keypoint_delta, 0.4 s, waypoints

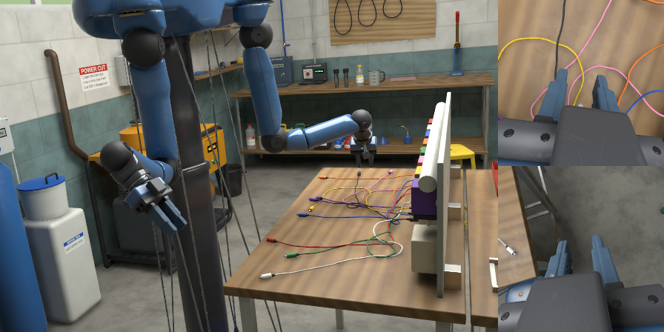R -215 428 1081, 59 73 -35, -50 0 -86, 28. L 399 553 1873, 14 87 47, 96 0 -29, 34. Base. Camera 681, -3 27 96, 100 10 0

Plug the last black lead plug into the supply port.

R499501498500500500500501500 L504521643500498502500499502 B500500500
